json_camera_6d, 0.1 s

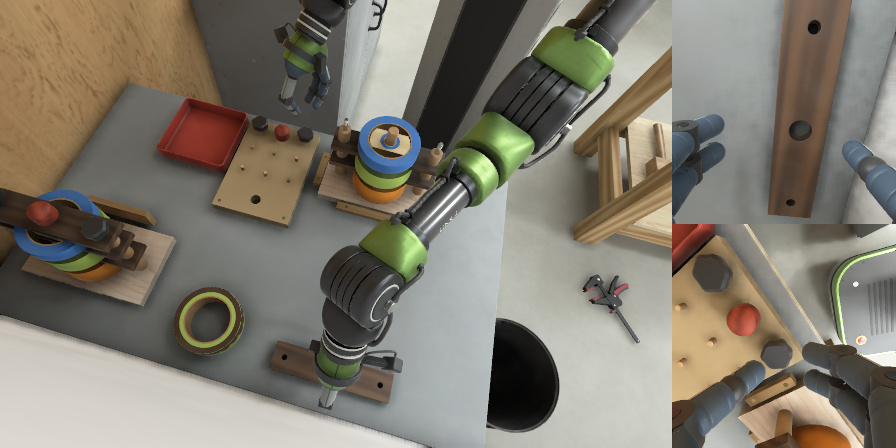R -65 -246 774, -9 52 85, 69 -58 43, 27, tips 0 -23 145, 12 22 146, -12 22 147. L -1 224 618, -5 40 91, -26 88 -40, 87, tips 0 53 145, 12 -52 147, -12 -52 147. Base. Camera 1521, 6 -42 -91
{"right": {"position": [-0.065, -0.246, 0.774], "rotation": [-0.717, -0.627, 0.304, 0.691, -0.583, 0.427], "gripper": 0.027, "thumb": [0.000, -0.023, 0.145], "index": [0.012, 0.022, 0.146], "middle": [-0.012, 0.022, 0.147]}, "left": {"position": [-0.001, 0.224, 0.618], "rotation": [0.963, 0.262, -0.061, -0.264, 0.876, -0.403], "gripper": 0.087, "thumb": [0.000, 0.053, 0.145], "index": [0.012, -0.052, 0.147], "middle": [-0.012, -0.052, 0.147]}, "base": [0.000, 0.000, 0.000]}

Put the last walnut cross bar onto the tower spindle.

{"right": {"position": [-0.065, -0.245, 0.774], "rotation": [-0.717, -0.627, 0.304, 0.691, -0.583, 0.427], "gripper": 0.028, "thumb": [0.000, -0.023, 0.145], "index": [0.012, 0.022, 0.146], "middle": [-0.012, 0.022, 0.146]}, "left": {"position": [-0.001, 0.226, 0.621], "rotation": [0.964, 0.259, -0.059, -0.260, 0.878, -0.403], "gripper": 0.088, "thumb": [0.000, 0.053, 0.145], "index": [0.012, -0.052, 0.146], "middle": [-0.012, -0.052, 0.147]}, "base": [0.000, 0.000, 0.000]}
